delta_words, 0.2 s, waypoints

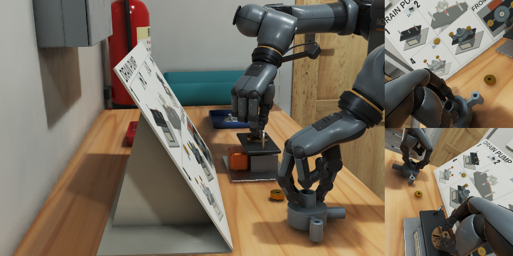R 128 251 900, 0 100 1, -66 0 -75, 2, tips 16 32 124, 24 58 125, 6 43 74, -13 40 65. L 174 285 645, -1 100 1, 100 1 5, 18, tips 17 -30 123, 25 -65 124, 6 -64 124, -14 -43 56. Camera 341, 0 27 96, 100 2 0

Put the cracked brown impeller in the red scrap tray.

R up 13 away 1 close 2t502509497i499489496m500500497r500500497 L up 1 close 15t502484495i499509498m500507498r500500500
